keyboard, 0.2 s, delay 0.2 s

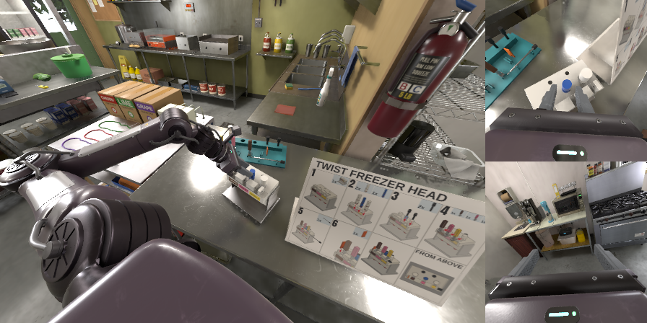R 538 161 -462, 95 26 -17, -23 24 -94, 110. L 16 427 402, 65 74 16, 24 -1 -97, 36. Base. Head 40 44. Camera 613, 0 69 72, 100 0 0

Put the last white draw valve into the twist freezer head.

L> a6 f2 w32 i1 q7
